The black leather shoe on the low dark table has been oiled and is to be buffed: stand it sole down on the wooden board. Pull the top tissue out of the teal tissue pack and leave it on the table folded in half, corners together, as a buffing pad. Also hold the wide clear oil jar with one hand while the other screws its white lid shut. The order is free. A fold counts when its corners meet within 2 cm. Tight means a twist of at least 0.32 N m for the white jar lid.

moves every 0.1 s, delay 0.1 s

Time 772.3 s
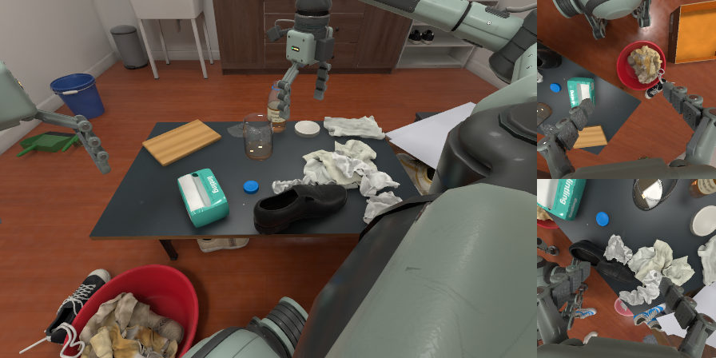C545 R520568379500600500569500572116e592525338 L428559304500600500431500428116e384505231

hold
R500502500 L500502500
R500508500e500508500 L500508500e500508500
R500516500e500517500 L500516500e500516500
R500522500e500521500 L500522500e500521500
R500525500e501520499 L500525500e499523500
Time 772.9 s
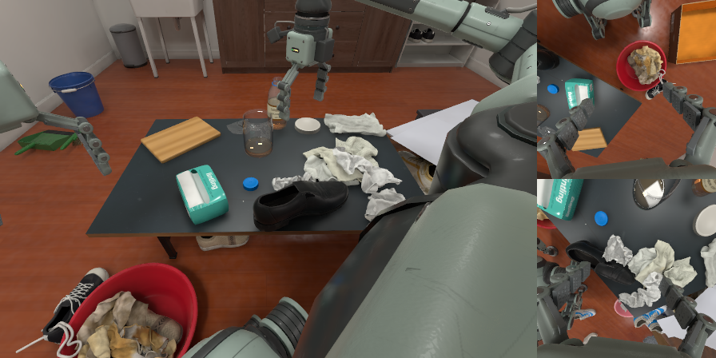C545 R520569379500600500569500572116e592523338 L428560304500600500431500428116e384504231

R500523500e501519499 L500523500e499522500
R500520500e500519500 L500519500e500519500
R500519500e500519500 L500519500e500519500
R500519500e500519500 L500519500e500519500
R500518500e500519500 L500518500e500519500
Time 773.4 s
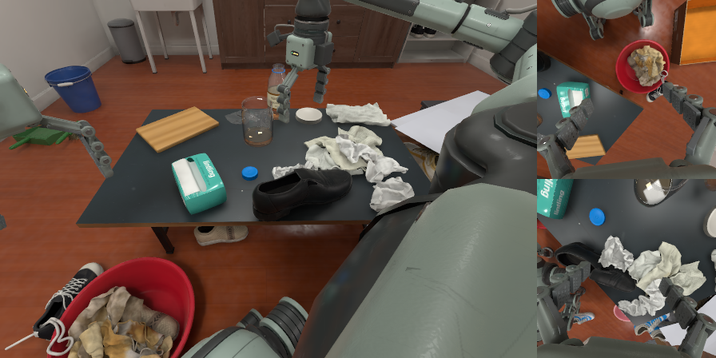C545 R519570379500600500569500572116e592524337 L428561304500600500431500428116e384505231

R500517500e500519500 L500518500e500519500
R500518500e500519500 L500518500e500518500
R500514500e499519501 L500514500e501516500
R500507500e499514501 L500507500e501510500
hold
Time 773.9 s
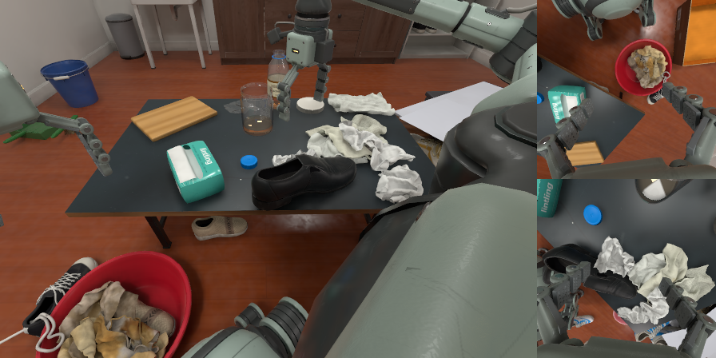C545 R520568379500600500569500572116e592524338 L428560304500600500431500428116e384504231

hold
hold
hold
R499502495499496498460
R497503490497491495460
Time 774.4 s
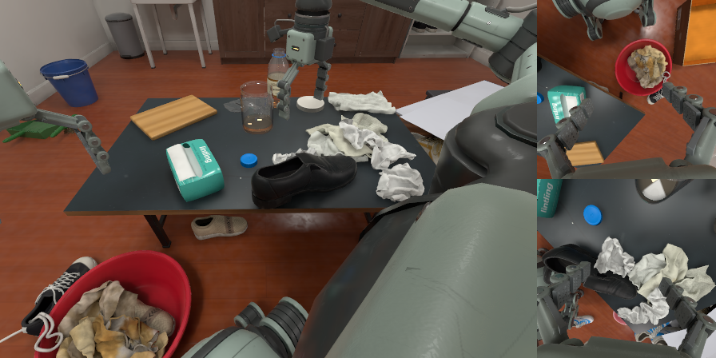C545 R520568379500600500569500572116e592525338 L428559304500600500431500428116e384505231

R495503486496487493460
R494503484495485492500
R494504484495485492460
R494505484495485492460
R494504483494484492460
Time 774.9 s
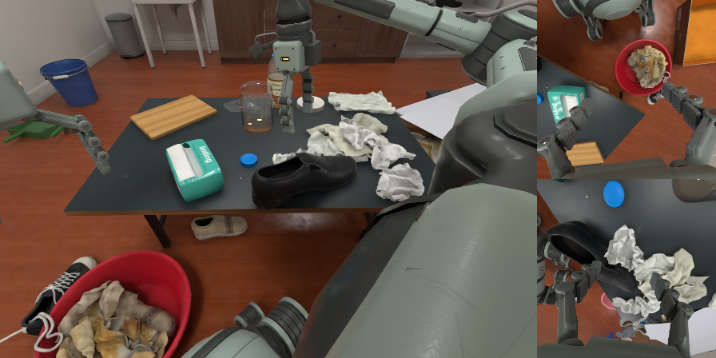C545 R517570371515599494547498588081e586527343 L428559304500600500431500428116e384505231

R494504483494484492468e484498510 Le500500500
R494504484495484492500e485489509 Le500500500
R494503484495485492500e485484509 Le500500500
R495503483495485492500e484483508 Le500500500
R495503484495485492500e482485508
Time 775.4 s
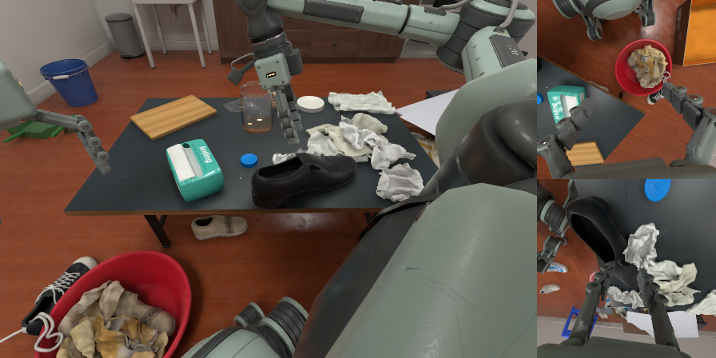C545 R513572361533594491518503598044e577524348 L428559304500600500431500428116e384505231

R494504484495485492500e480485508
R494504484495484492500e478486508
R495503484495484492500e478487507
R495504484494485492500e476488507
R494504484494485492500e476488506
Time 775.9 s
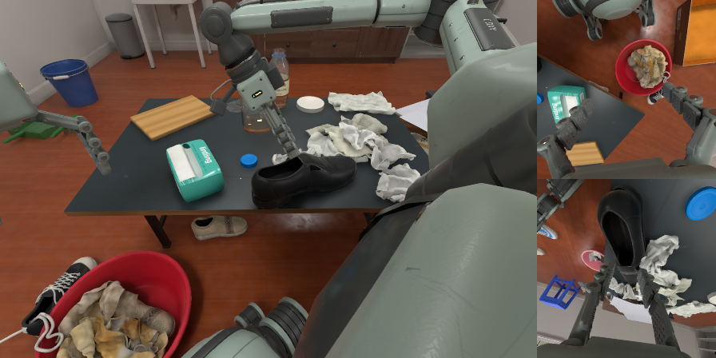C545 R510574352550586496489511599044e566515352 L428559304500600500431500428116e384505231

R494503484495485492500e475490506
R494503484495485492500e474491505
R494503484495485493500e474490504
R494503487496487494500e478490503
R496502491497491496500e480488500
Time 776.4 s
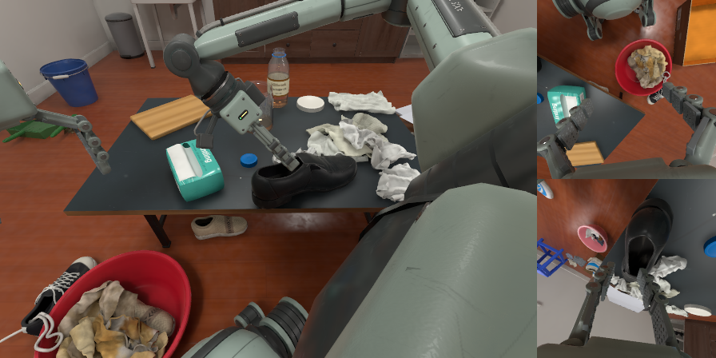C545 R507576343563578505463524590044e551509355 L428559304500600500431500428116e385505231

R498501495498496498500
hold
R500500500499500500500
hold
R500500500500500500500
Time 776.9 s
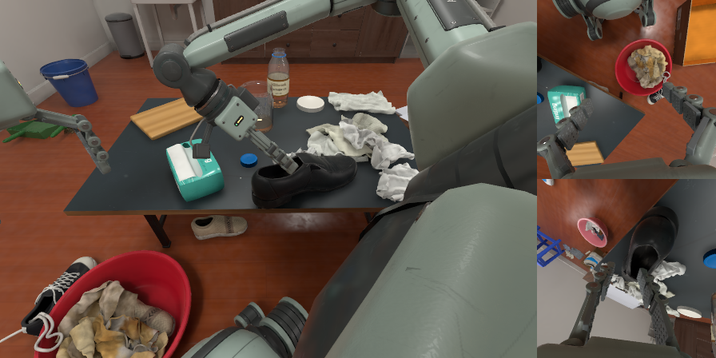C545 R506576341565576506459528587044e546506355 L428559304500600500431500428116e384505231

R501501500500500500494
R504507500
R508513500
R510518501
R512521501
R512522501
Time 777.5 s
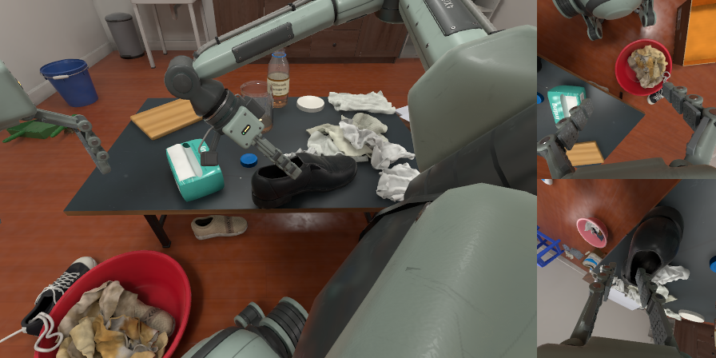C545 R509581342565576506459528587038e548509356 L428559304500600500431500428116e384505231

R511521501501500500500
R510519500e504505500
R508516500
R505512501
R504509501
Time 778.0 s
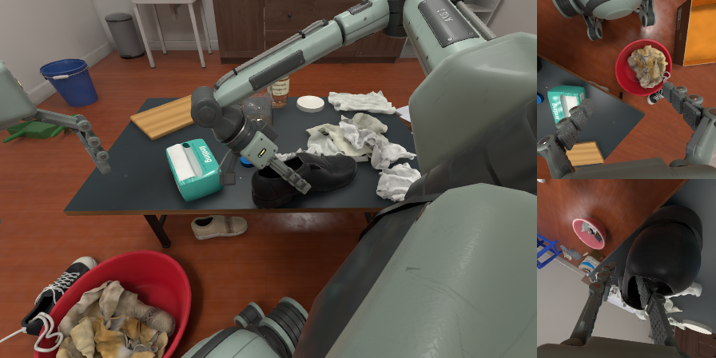C545 R515592342565575507459527587038e552513356 L428559304500600500431500428116e384505231

R504508499499501500462
hold
hold
hold
L500500501
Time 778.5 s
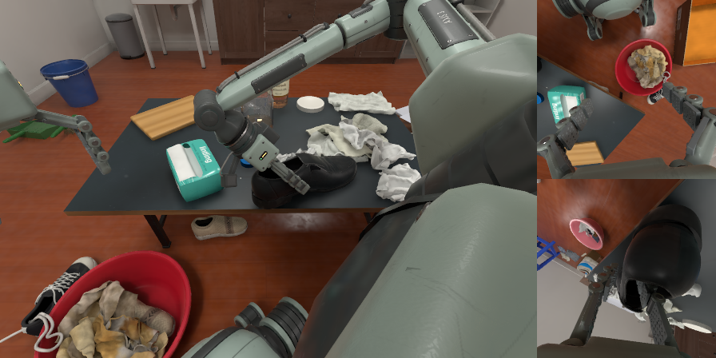C545 R515593343564576509459525587037e552514356 L428559304500600500431500428116e384505231

hold
R505507497497500499500
hold
hold
hold
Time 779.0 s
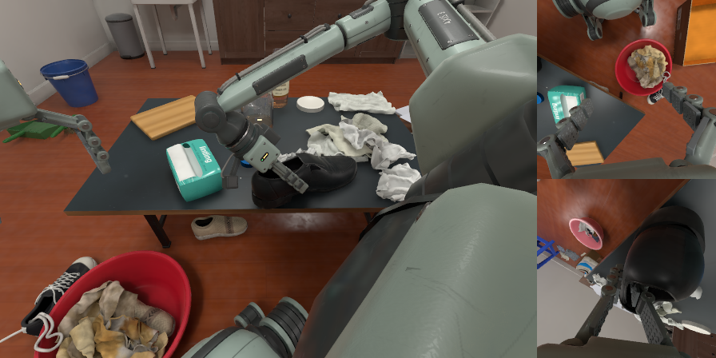C545 R516594342564576509457526587013e552514356 L428559304500600500431500428116e385505231

hold
hold
R502493500
R501480500
R500469501
